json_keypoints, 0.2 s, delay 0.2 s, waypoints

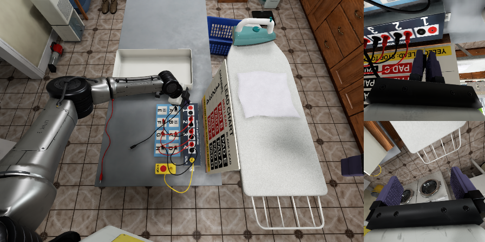R 355 -376 477, 0 0 -100, 0 -100 0, 94. L 573 110 141, 9 -41 -91, 99 -2 11, 10. Head 17 69. Camera 213 16 850, 35 11 -93, 30 -96 0
{"right": {"points": [355.5, -375.6, 596.9, 355.3, -318.7, 476.8, 355.4, -432.7, 476.9]}, "left": {"points": [561.9, 160.0, 250.0, 588.1, 110.2, 142.9, 558.1, 110.8, 139.6]}, "head": [0.301, 1.201]}

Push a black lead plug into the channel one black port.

{"right": {"points": [355.0, -375.8, 596.8, 355.2, -318.7, 476.8, 354.7, -432.7, 476.7]}, "left": {"points": [567.6, 148.1, 195.9, 582.1, 93.6, 89.5, 562.1, 92.9, 89.0]}, "head": [0.303, 1.201]}
